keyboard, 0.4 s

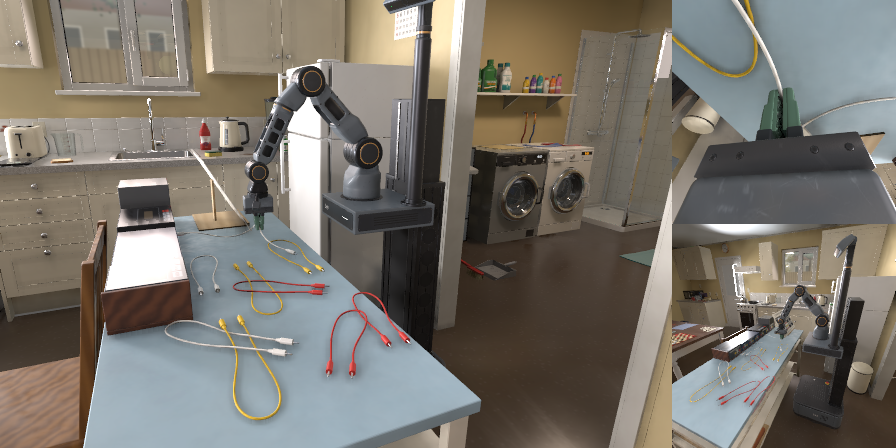R -262 417 1398, 0 100 0, -95 0 -31, 4. Base. Camera 472, 0 28 96, 100 -1 0

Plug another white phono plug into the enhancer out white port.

> f31 w12 e1 z2
